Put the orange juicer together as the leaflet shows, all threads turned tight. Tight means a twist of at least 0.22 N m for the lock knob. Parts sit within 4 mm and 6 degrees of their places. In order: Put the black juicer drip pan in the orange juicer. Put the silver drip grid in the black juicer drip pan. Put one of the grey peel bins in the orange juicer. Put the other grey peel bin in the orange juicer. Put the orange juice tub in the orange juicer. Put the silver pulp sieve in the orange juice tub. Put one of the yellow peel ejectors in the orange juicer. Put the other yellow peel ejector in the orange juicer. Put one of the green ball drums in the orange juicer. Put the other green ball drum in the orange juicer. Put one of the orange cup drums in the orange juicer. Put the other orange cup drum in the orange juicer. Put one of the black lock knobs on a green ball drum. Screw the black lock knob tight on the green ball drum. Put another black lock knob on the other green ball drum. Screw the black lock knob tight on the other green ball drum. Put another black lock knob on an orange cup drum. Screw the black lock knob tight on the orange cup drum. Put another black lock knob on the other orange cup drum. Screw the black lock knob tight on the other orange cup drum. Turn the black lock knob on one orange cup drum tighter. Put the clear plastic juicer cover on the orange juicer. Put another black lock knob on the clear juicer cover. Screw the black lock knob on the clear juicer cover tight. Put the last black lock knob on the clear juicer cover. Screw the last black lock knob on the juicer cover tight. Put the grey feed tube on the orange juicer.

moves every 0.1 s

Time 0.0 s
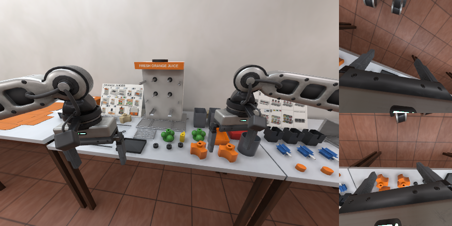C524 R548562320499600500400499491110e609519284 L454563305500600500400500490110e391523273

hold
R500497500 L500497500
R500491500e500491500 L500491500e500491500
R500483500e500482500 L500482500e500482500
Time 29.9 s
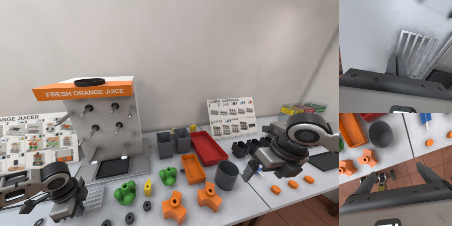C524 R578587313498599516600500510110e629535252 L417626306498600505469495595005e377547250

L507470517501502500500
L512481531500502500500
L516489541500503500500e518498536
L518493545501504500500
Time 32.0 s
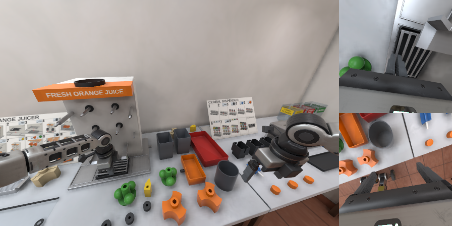C524 R578588313498599516600500510110e628535252 L429625345497600505477495597005e400551280

hold
hold
hold
R489500520504499501460 L500501499500500501510
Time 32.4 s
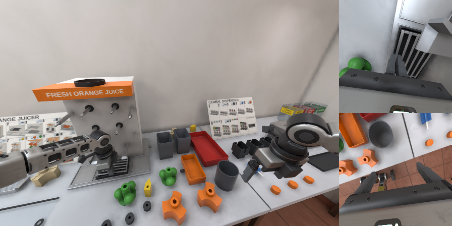C524 R578588314498599516600500510105e628535252 L429626345499600505477495597010e399551280

R478500541509498502460e489493532 L500499498500500501507
R472501550510498502460e486491538 L502491492
R473500549511498502460 L504481482e484487489
R473499549511498502468 L505478469e477485482
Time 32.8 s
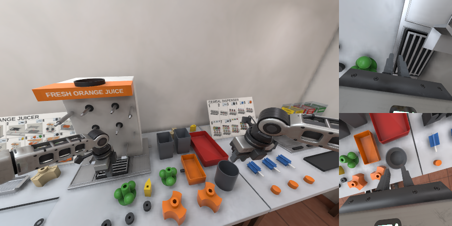C524 R566588335494595531599502513020e623532267 L430620340498600505477494597012e396549278

R473499549511498502500 L503478461e474487476
R473500549511498502500 L494478459501500499500e472487471
R473499549511498501500 L485474461502500499500
R473499549511498501500 L479471461502500500500
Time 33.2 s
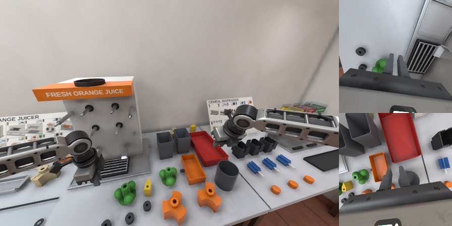C524 R555587356492589544599501516020e614531281 L427610322499600508477492597012e384543265

R472499549511498502500 L476470463502500500500
R473500549511498502500 L475470464502500500500
R473499549512498501500 L475470465503500500500
R473498549512499501500 L476471465503500500500
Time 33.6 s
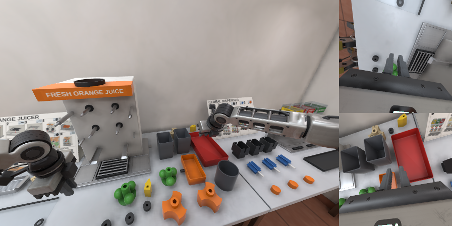C524 R543587377488581558598501519020e602533293 L416597307498599512477487597012e374538245

R473499548511499502500e467506522 L477473467502500500500
R475502546511498501500e466507520 L481478473501500500500
R478508541510498501500e467509518 L487484481501500500500
R486515527506499501500e477511510 L493492490
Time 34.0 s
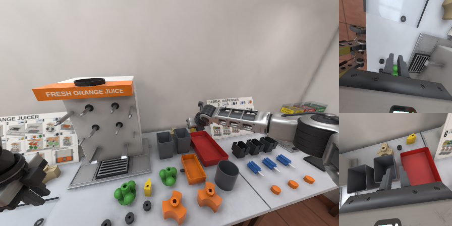C524 R533589395485572568598500521020e587536302 L409588296498599515477485596012e371536228

R493519512503500500500e488512504
R498514504502500500500 L500500500
R500507501
hold
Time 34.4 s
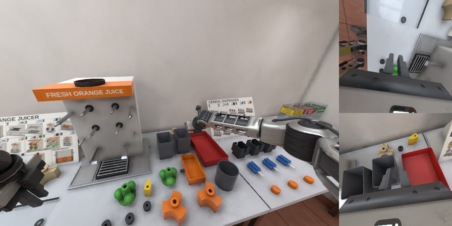C524 R532594396485571569598500521020e584540303 L409589296498599515477485596012e371536227

hold
hold
R498509502500501500500
R497518504
R497521505
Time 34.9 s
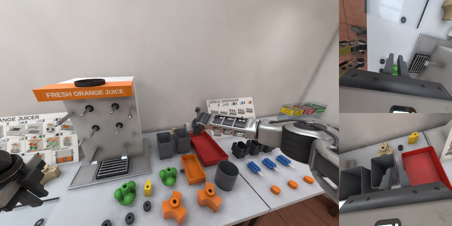C524 R531598397486571569598500520020e582542304 L409589296498599515477485596012e371536227

R499518505500501500500
R499517504
R499515504
R499509502
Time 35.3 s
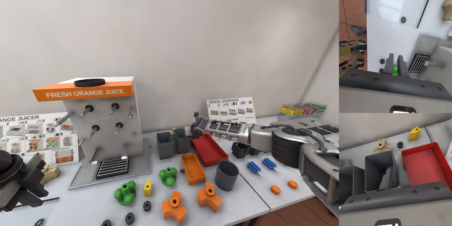C524 R531606399486571569598500519020e578547305 L409589296498599515477485596012e371536227

R499503501
hold
hold
R501500500500500500480
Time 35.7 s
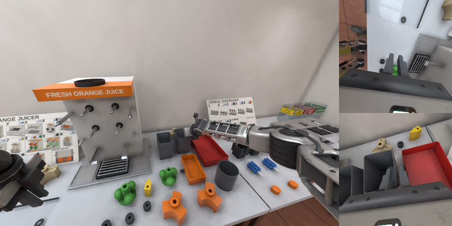C524 R530607399486571569598500520020e578547305 L409589296498599515477485596012e371536227

hold
hold
hold
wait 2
R500483499
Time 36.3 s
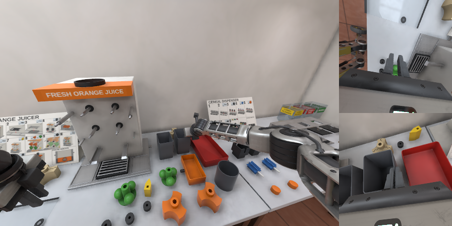C524 R530606399486571569598500520002e578547305 L409589296498599515477485596012e371536227

R501466498
R502454495
R505454488
R508453482
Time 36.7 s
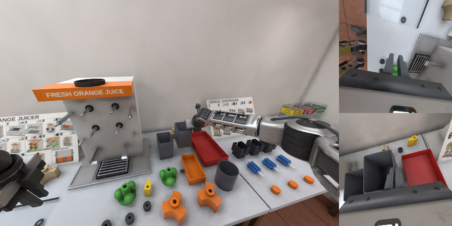C524 R531592398486571569598500520002e584539303 L409589296498599515477485596012e371536227

R509454477e527474487
R505456472 Le500500499
R498461467500499500500
R487471461
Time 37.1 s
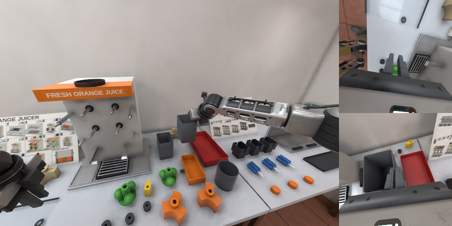C524 R534571385486571569598499520002e594530298 L409589296498599514477486596012e371536227

R477478459e505485495
R469487459e498486499
R464492461500499501500
R461498462
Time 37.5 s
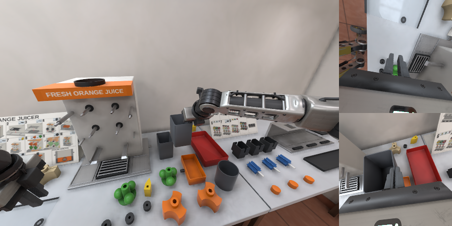C524 R522564367485571569598500521002e594524297 L409588296498599515477485596012e371536227

R459500465
R457505467
R457511471
R459521480500499500500
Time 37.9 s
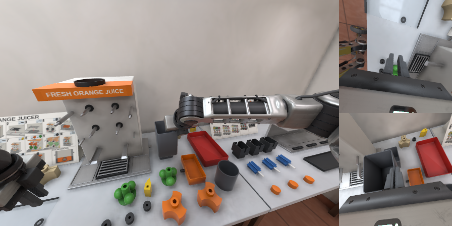C524 R506566354485571569598500521002e583523302 L409588296498599515477485596012e371536227

R462530490
R466537497
R468538502500499501500
R471536504
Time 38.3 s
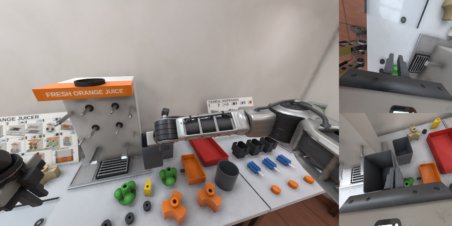C524 R489581351484571569598500522002e568531307 L409588296498599515477485596012e371536227

R474533505
R480524507500499500500
R485515508
R488511509
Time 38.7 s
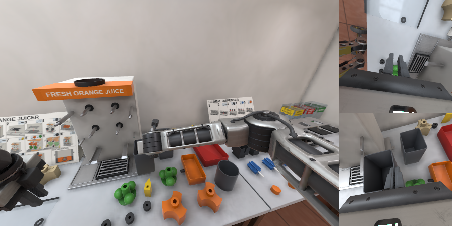C524 R480592353484571569597500523002e558538309 L409588296498599515477485596012e371536227

R488511510
R486511515
R484511520
R486509521
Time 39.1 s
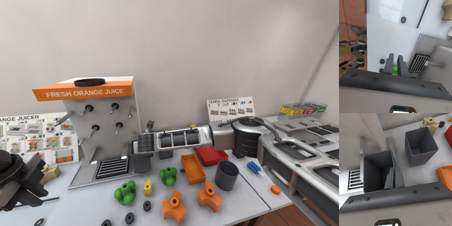C524 R473597360484571569597500523002e551541308 L409588296498599515477485596012e371536227

R488507518
R493503511
R497500504
hold
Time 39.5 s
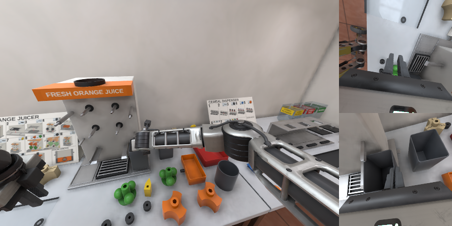C524 R470599365484571569597500523002e546543308 L409588296498599515477485596012e371536227

R500500500
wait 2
R500504500
R500508500e497501500
R500508500
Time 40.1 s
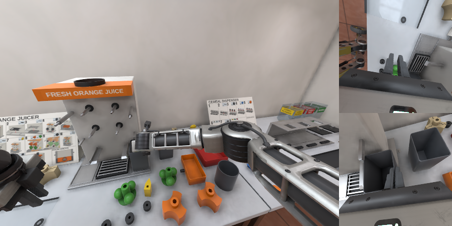C524 R470601365484571569597500523002e545544307 L409588296498599515477485596012e371536227

R500505500
hold
hold
hold
R500496500
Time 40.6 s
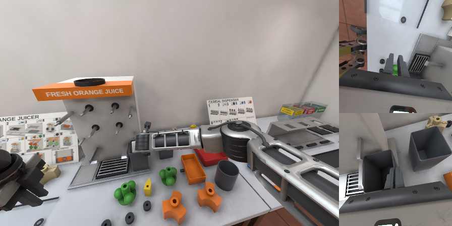C524 R470602366484571569597500523002e545544308 L409588296498599515477485596012e371536227

R500490500
R500490500
L500499500
R500499500
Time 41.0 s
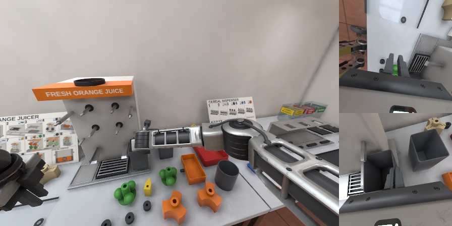C524 R470599365484571569597500523002e546542308 L409588296498599515477485596012e371536227

hold
hold
R500503500501500501500
R500508500
R500509500
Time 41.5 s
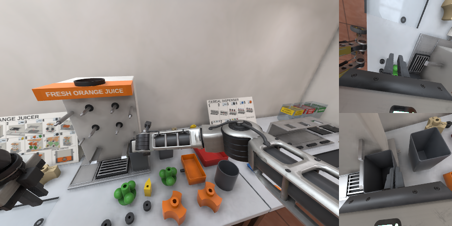C524 R470601365483570569597500523002e546543307 L409588296498599515477485596012e371536227

R500506500
hold
hold
hold
R500497499
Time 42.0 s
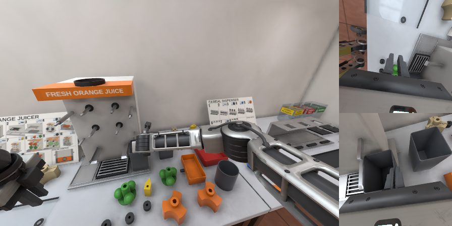C524 R470602365483570569597500523002e546544308 L409588296498599515477485596012e371536227

R500491499
R500490500
hold
hold
R500499501
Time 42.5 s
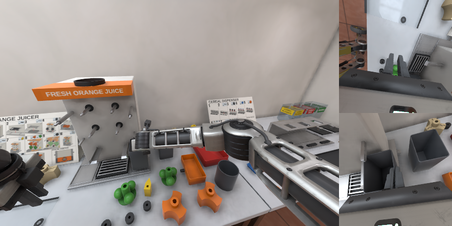C524 R470599365483570569597500523002e546542308 L409588296498599515477485596012e371536227

hold
R500503500
R500508499
R500509499
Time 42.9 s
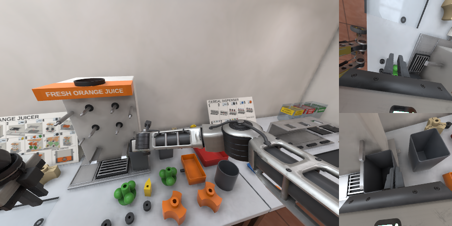C524 R470601365483570569597500523002e546543308 L409588296498599515477485596012e371536227

R500506500
R500504500
hold
hold
R500496500
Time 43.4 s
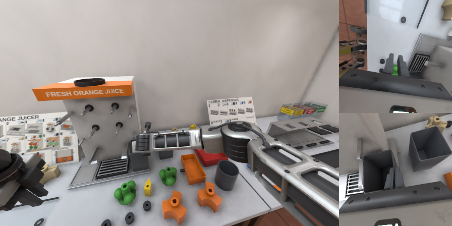C524 R470602366483570569597500523002e546544308 L409588296498599515477485596012e371536227

R500490500
R500490500
hold
R500498500
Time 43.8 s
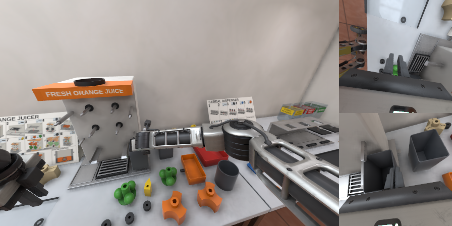C524 R470599365483570569597500523002e546543308 L409588296498599515477485596012e371536227

hold
R500499500
hold
R500503500
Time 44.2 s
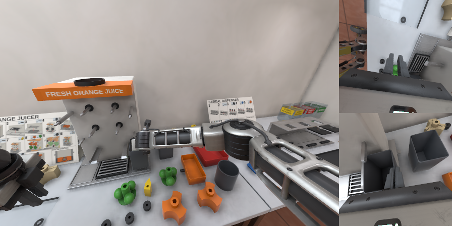C524 R470599365483570569597500523002e546542308 L409588296498599515477485596012e371536227

R500507500
R500509500
R500508500
R500505500
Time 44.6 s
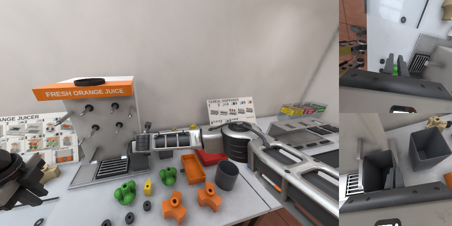C524 R470602366483570569597500523002e546544307 L409588296498599515477485596012e371536227

R500504499
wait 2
R500500499
R500497499
R499496500500500501500
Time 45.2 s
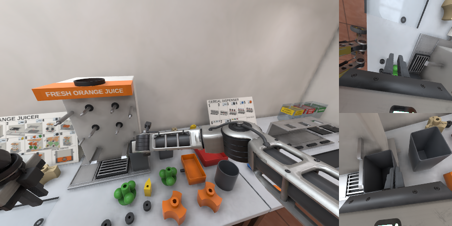C524 R470601365483570569597500523002e546544307 L409588296498599515477485596012e371536227

R499497500500500502500
R499500500
R499503500
R499504500
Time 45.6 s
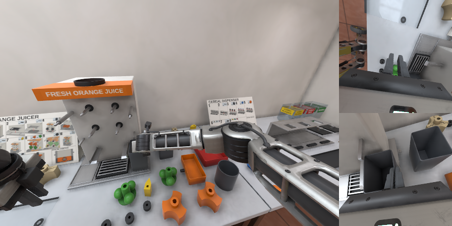C524 R469601365482570569597502523002e546544307 L409588296498599515477485596012e371536227

R500504499
R501503499
R501504500500500500500
hold
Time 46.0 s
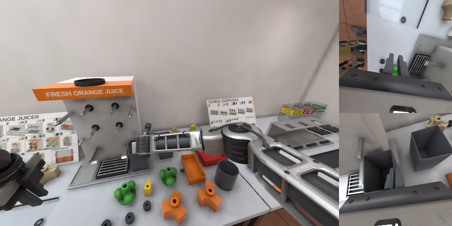C524 R469602365482569570597502523002e546545308 L409588296498599515477485596012e371536227

hold
R500500500
R500497500
R501496499
hold
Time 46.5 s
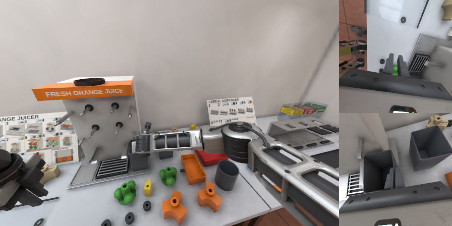C524 R470602365482570569597502523002e546544307 L409588296498599515477485596012e371536227

R500499499
R499501499
R500503499
R500503500
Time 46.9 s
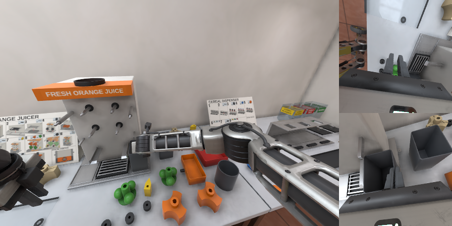C524 R470602365482570569597502523002e546545307 L409588296498599515477485596012e371536227

R500503501
R500502500
R500501500
hold
R500501500
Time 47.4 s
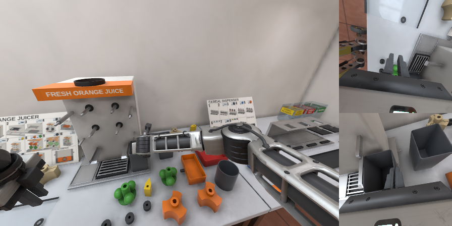C524 R470603365482570569597502523002e546545307 L409588296498599515477485596012e371536227

hold
R500501500500500500513 L500500500500500500508
hold
hold
hold
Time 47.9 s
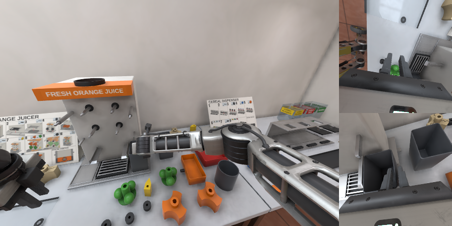C524 R470603365482570569597502523015e546545307 L409588296498599515477485596020e371536227

R500498499
R502490492
R504482484
R506481480
